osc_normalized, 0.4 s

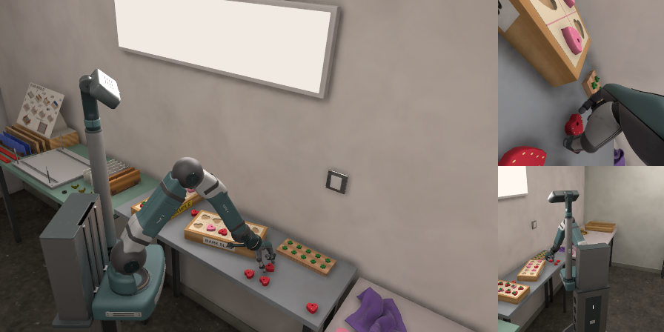R 557 212 20, 31 -25 -92, 62 79 0, 32, tips 15 14 125, 15 80 126, 6 43 74. Camera 366 -966 1081, 6 89 -46, 100 -4 6

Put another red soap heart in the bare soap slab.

[0.000, 0.001, 0.004, 0.000, 0.000, 0.000, 0.49, 0.001, 0.032, 0.000, 0.000, -0.031, 0.000, 0.000, 0.000, 0.000]
